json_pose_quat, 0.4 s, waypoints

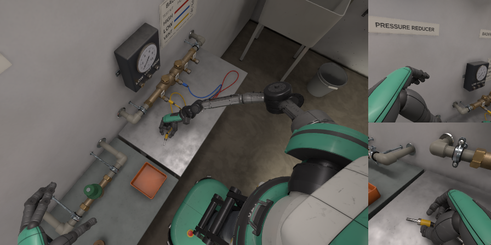R 488 -170 25, -14 52 -84, 97 23 -2, 13, tips 15 27 124, 16 66 125, 6 43 75, -10 41 66, -21 39 60. L 458 224 488, 21 -73 -65, -91 9 -40, 96, tips 15 12 123, 21 -106 124, 4 -106 125, -13 -107 122, -28 -104 102. Base. Camera 273 119 990, 17 -37 -91, -83 -55 7
{"right": {"position": [0.488, -0.170, 0.025], "rotation": [0.227, -0.599, -0.750, -0.169], "gripper": 0.013, "thumb": [0.015, 0.027, 0.124], "index": [0.016, 0.066, 0.125], "middle": [0.006, 0.043, 0.075], "ring": [-0.010, 0.041, 0.066], "little": [-0.021, 0.039, 0.060]}, "left": {"position": [0.458, 0.224, 0.488], "rotation": [0.149, 0.549, -0.724, 0.391], "gripper": 0.096, "thumb": [0.015, 0.012, 0.123], "index": [0.021, -0.106, 0.124], "middle": [0.004, -0.106, 0.125], "ring": [-0.013, -0.107, 0.122], "little": [-0.028, -0.104, 0.102]}, "base": [0.000, 0.000, 0.000]}

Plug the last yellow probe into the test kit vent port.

{"right": {"position": [0.487, -0.170, 0.015], "rotation": [0.226, -0.599, -0.750, -0.168], "index": [0.015, 0.067, 0.125], "ring": [-0.010, 0.040, 0.066], "little": [-0.021, 0.039, 0.059]}, "left": {"position": [0.458, 0.223, 0.489]}, "base": [0.001, 0.000, 0.001]}
